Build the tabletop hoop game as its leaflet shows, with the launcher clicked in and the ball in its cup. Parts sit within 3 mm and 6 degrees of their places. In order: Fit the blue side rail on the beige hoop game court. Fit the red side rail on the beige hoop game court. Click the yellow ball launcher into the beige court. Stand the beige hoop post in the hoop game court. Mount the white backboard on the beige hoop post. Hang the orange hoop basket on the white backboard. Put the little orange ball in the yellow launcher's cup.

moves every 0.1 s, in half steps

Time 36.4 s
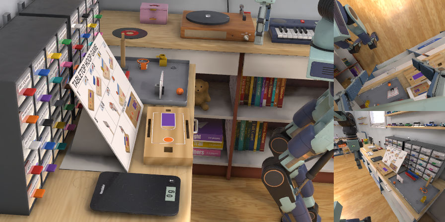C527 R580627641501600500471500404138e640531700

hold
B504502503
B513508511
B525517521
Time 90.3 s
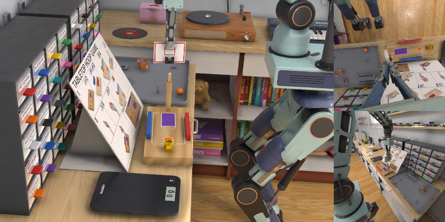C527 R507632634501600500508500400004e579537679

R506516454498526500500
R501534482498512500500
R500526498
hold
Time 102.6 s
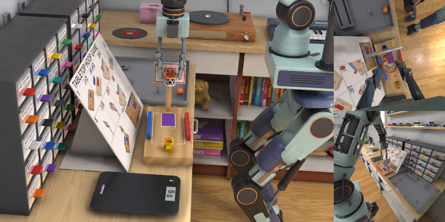C527 R508648617500600504600500499048e564547675

R500500510
R500500512
R498500513
R498502513
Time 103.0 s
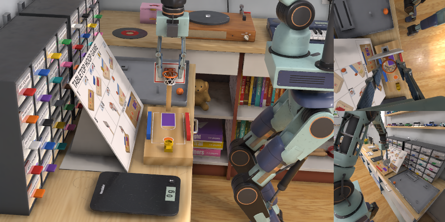C527 R508649620500600503600500499048e564546676

R500502512
R500502512
R500502510
R501506506
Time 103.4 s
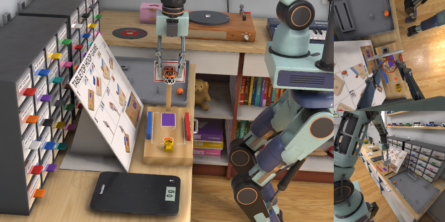C527 R508649622500600503600500499048e565545677

R500508502
R500510498
R499510496
R501510496502498500500
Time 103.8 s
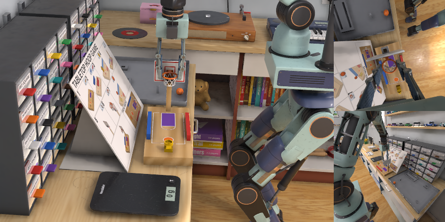C527 R508651622501600503600499499048e564546677

R501510496
R499510494504500499500
R499510494504500501500
R501510494504500501500
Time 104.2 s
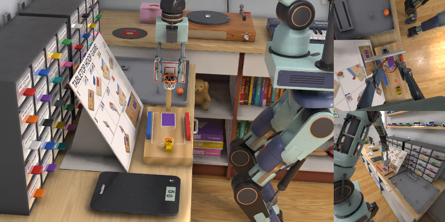C527 R508653621501600506600499500048e563547675

R501508494
R499506494502500500500
hold
hold
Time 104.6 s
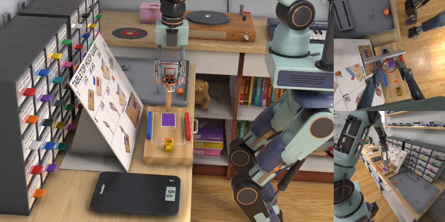C527 R508655620501600508600499500048e562549673

hold
R500500500500500500518
hold
hold
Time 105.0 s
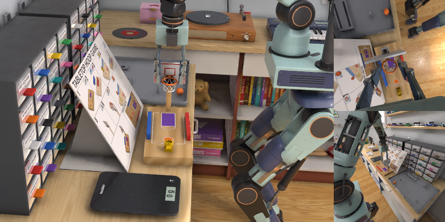C527 R508655620501600508600500500062e562548673

hold
hold
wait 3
R500470498
R499434496500504500500
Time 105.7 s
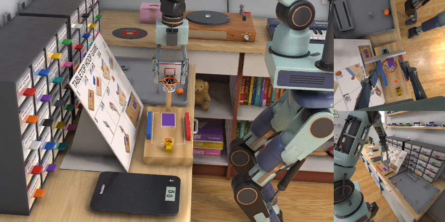C527 R508653620501600508600499499066e562548673

R502404502500518500500
R504396511500534502482
R507400537500546502500
R512420565498554502500
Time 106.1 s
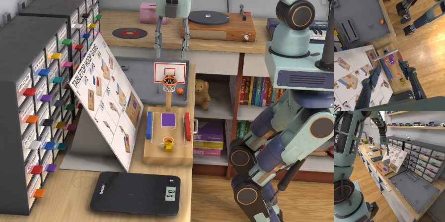C527 R509631623501600508597501477058e571542676

R515470591498560502500
R519520604498562502500
R517552601500562502500
R515562593498562502500
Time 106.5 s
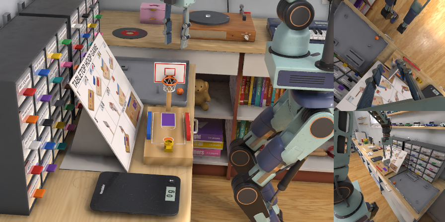C527 R512632643502600506577502436048e582535683

R516572588498564502500
R516578587498564502500
R515582581498562502500
R515586579496560503500
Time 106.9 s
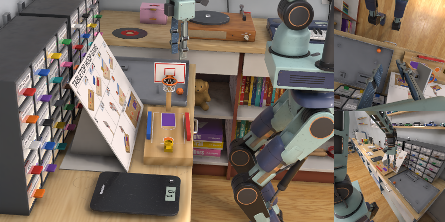C527 R516649662502600503539502408048e585534687

R514590575497556505500
R512592567499550504500
R509584549498538502500
R506576533498528502500
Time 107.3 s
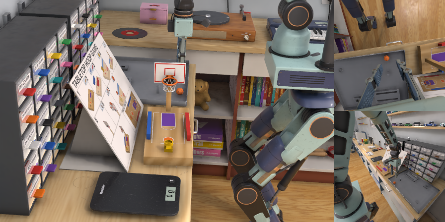C527 R518668676501600500502500400048e579536690

R503564518500518502500
R501548506500508500500
R500528500
hold
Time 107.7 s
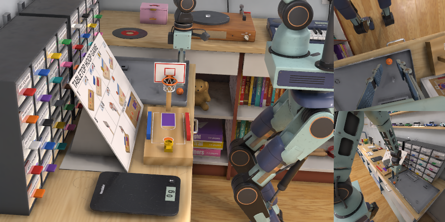C527 R519679679500600500493500400048e572540690

hold
hold
R502522502
R504544501
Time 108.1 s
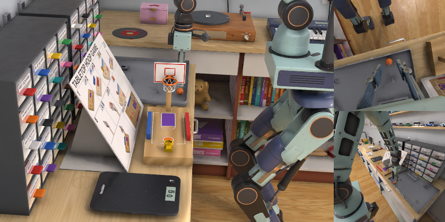C527 R519681679500600500493500400048e570541690

R502546500
R500534500500500502473
R500520500
R500510500
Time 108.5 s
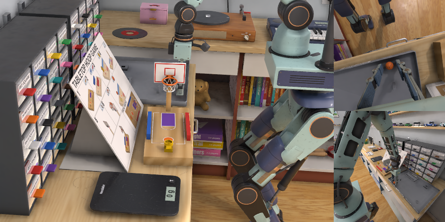C527 R519689679500600500493500400041e565544689

hold
hold
R500500500500500500492
hold
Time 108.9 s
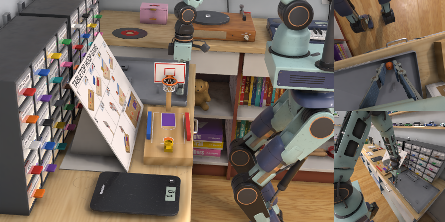C527 R519689679500600500493500400025e565544689

hold
R500500500500500500504
hold
hold
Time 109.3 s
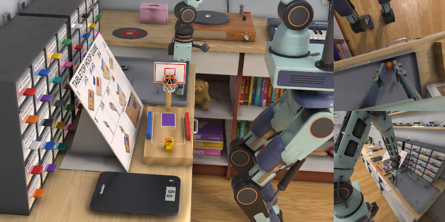C527 R519689679500600500493500400025e565544689

R500466500
R503430495
R515414469
R525420438
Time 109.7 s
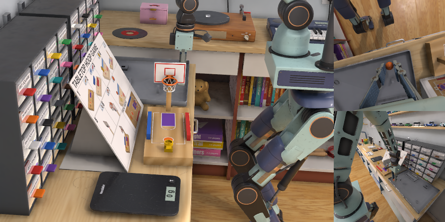C527 R521677676499600500493500400025e574538689

R538444408
R546468388500500498500
R549486379
R546494377
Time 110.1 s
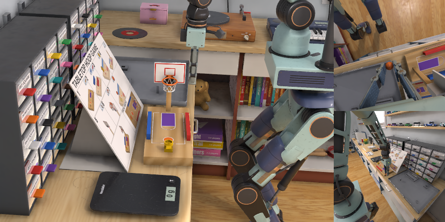C527 R530669653499600501493501400025e584535681

R538496375
R527496373
R512496368
R495498373
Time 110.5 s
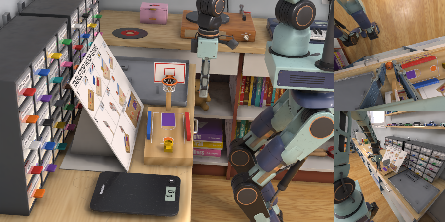C527 R536668626500600501493501400025e581538670

R477498374e455538445
R461496375
R445496380
R434498386
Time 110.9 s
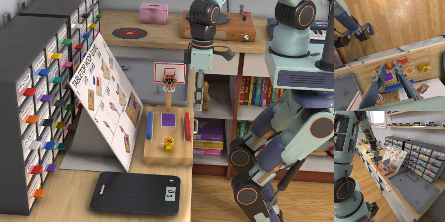C527 R528667599501600501493501400025e571548657

R429500391
R428502395
R436508408
R445514425
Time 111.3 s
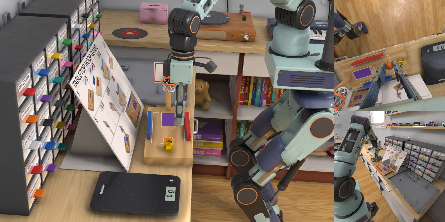C527 R513668577501600501493501400025e561566642

R462524448
R478534471
R490524490
hold
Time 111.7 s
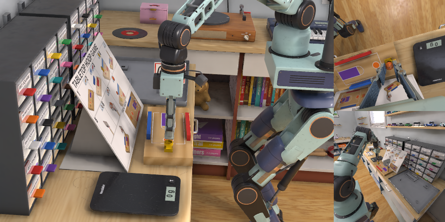C527 R508673569500600501493501400025e558576636

hold
hold
hold
R500504500
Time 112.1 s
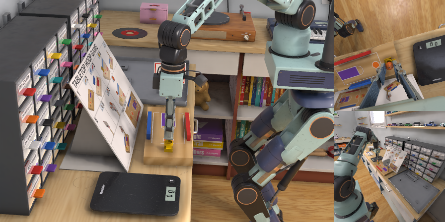C527 R508673569500600500493500400025e558576636

R500510500
R500512500
R500512502
R500510502
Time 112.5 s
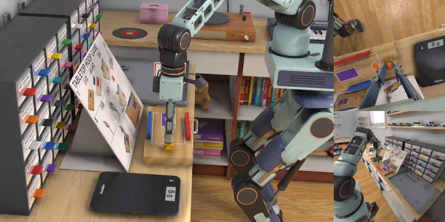C527 R508676569500600500493500400025e557577636

R500512500
R500512500
R500508500
R500500500
hold
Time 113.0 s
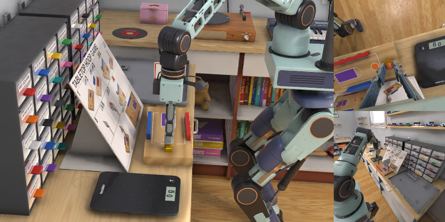C527 R508677569500600500493500400025e557578636

hold
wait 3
R500500500500500500519
hold
hold
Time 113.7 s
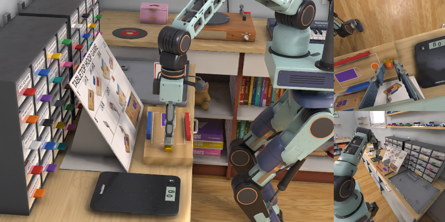C527 R508677569500600500493500400039e557578635

hold
hold
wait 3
R500466500
R502432500
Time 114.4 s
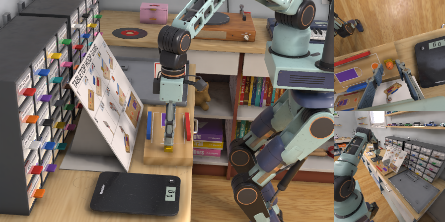C527 R508675569500600500493500400044e558576636

R510408500
R520406500
R526408499
R528418499
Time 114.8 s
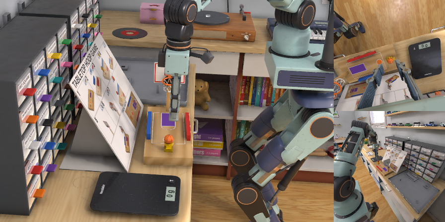C527 R512654569500600500493500400044e563567639

R522448500
R516474501
R510492500
hold
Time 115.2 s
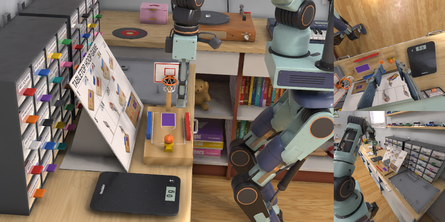C527 R515647569500600500493500400044e565563640

hold
hold
hold
hold
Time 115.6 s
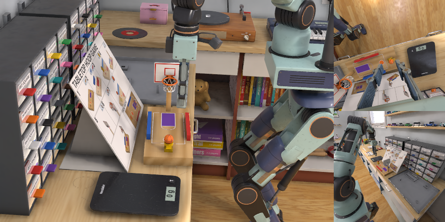C527 R515647569500600500493500400044e565563640

hold
hold
hold
hold
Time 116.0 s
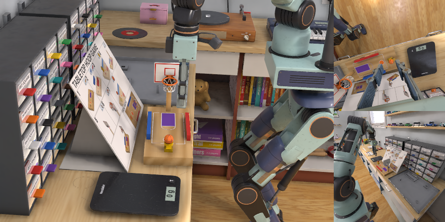C527 R515647569500600500493500400044e565563640

done
